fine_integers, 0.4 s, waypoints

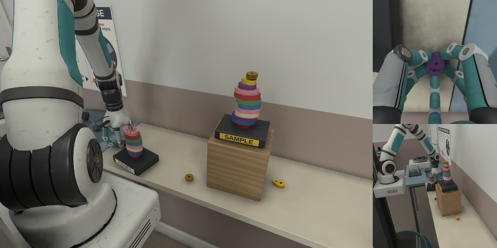R 450 265 16, 0 0 -100, 80 59 0, 31, tips 0 -23 146, 27 -9 147, 13 17 147, -16 22 146, -20 -6 147. Camera -78 -296 523, 76 40 -51, 45 -89 -3
44993,26543,1581,-14151,-28031,37,3136,0,-2261,14637,2658,-854,14652,1288,1750,14693,-1559,2167,14626,-1989,-645,14696

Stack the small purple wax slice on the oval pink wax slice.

45032,26544,2132,-14148,-28029,41,1416,0,-861,14038,753,-244,13793,172,232,13647,-506,669,13778,-327,-92,13694
